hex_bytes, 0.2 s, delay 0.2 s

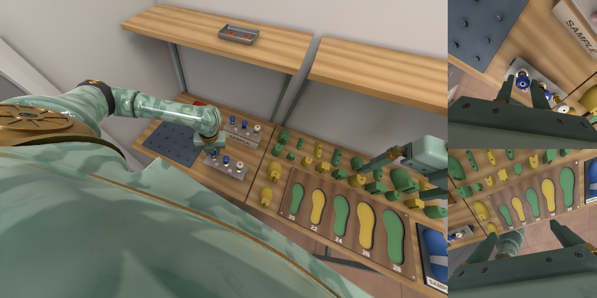R 402 338 113, 0 100 0, 84 0 -54, 110. L -47 545 307, 3 100 2, 100 -3 -3, 35. Base. Head 32 59. Camera 631, 0 86 51, 100 0 0

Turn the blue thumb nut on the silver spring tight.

8008008008008008000008037FA80080880CD86CFB800800800800800
